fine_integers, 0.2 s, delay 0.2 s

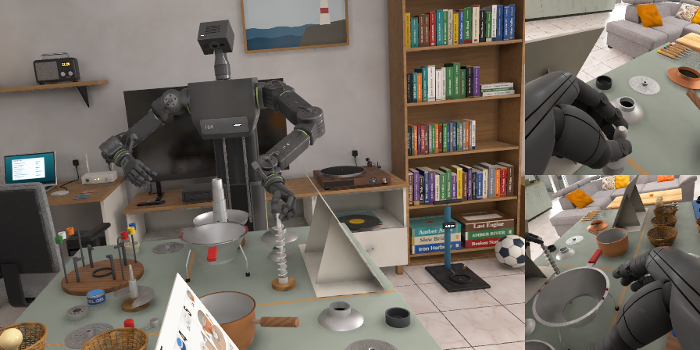R 487 -196 1041, -11 78 -61, 99 15 0, 81, tips 13 -10 103, 18 89 104, 3 90 105, -11 90 102, -24 88 86. L 722 255 952, 69 -25 -68, -34 -94 0, 7, tips 13 -28 105, 20 -47 105, 5 -47 105, -8 -34 53, -18 -33 48. Base. Camera 2016 384 1348, -97 -13 -20, -11 99 -8
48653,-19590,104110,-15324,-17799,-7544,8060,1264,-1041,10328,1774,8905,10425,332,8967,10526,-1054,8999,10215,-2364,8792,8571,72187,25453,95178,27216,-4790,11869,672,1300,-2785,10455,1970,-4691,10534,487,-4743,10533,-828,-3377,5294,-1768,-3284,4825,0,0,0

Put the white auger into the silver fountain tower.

48650,-19605,104107,-15323,-17812,-7555,8060,1252,-1034,10329,1776,8898,10428,330,8961,10528,-1056,8989,10218,-2363,8785,8576,72213,25386,96763,27209,-4787,11873,0,1378,-3526,10203,1909,-4365,10416,507,-4357,10406,-828,-3377,5101,-1766,-3285,4645,2,-1,0
